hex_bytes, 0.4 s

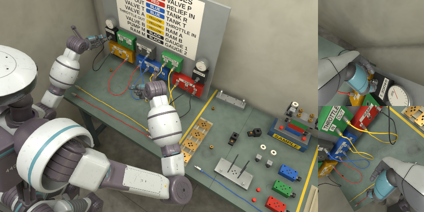R -118 1041 874, -81 35 47, 47 87 16, 16, tips 21 33 153, 23 83 155, 8 54 93. L -346 1032 1292, 72 14 67, 46 -82 -32, 30, tips 21 -33 154, 34 -83 154, 9 -84 155. Base. Camera 2067, 1 80 59, 100 -2 0

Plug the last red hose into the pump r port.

800800800800800800DE28008008008008008008008008007AF83A4796F053A856BF2800800800800800800800800800800800800
